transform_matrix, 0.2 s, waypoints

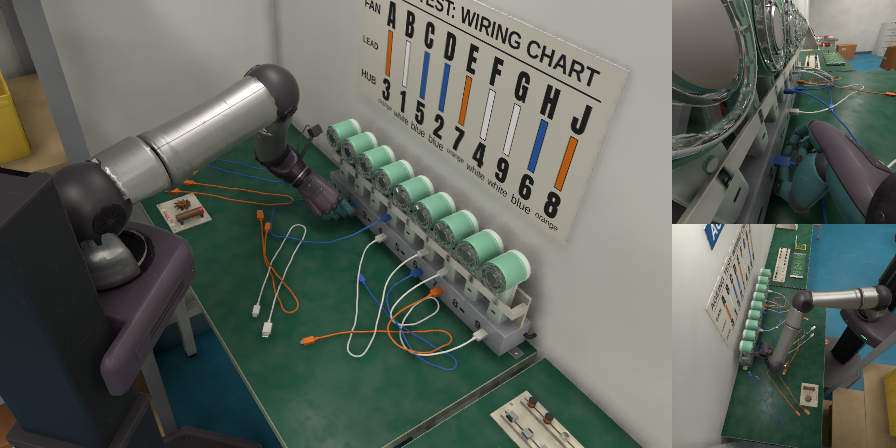R 587 -262 20, 40 -53 -75, -76 -65 4, 4, tips 16 33 106, 19 60 109, 6 45 63, -10 43 56, -22 42 51. Base. Camera -459 -472 901, 73 17 -66, 24 -97 1
matrix: 0.507 -0.762 0.403 0.587 -0.552 -0.646 -0.527 -0.262 0.662 0.044 -0.748 0.020; gripper: 0.004; thumb: 0.016 0.033 0.106; index: 0.019 0.060 0.109; middle: 0.006 0.045 0.063; ring: -0.010 0.043 0.056; little: -0.022 0.042 0.051
base: 0.000 0.000 0.000

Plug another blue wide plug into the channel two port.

matrix: 0.505 -0.761 0.406 0.590 -0.549 -0.647 -0.530 -0.265 0.666 0.044 -0.745 0.021; gripper: 0.000; thumb: 0.021 0.049 0.097; index: 0.022 0.041 0.096; middle: 0.006 0.045 0.062; ring: -0.010 0.043 0.055; little: -0.021 0.042 0.051
